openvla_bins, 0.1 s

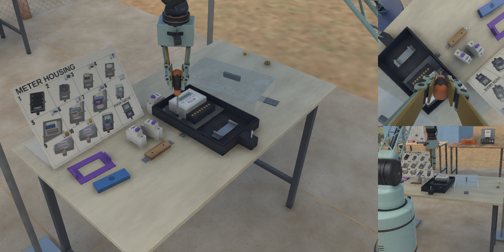R -43 -159 1444, -1 78 62, -100 -4 5, 31. Camera 966, 0 -78 -62

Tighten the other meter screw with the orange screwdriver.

128 129 128 128 103 109 32
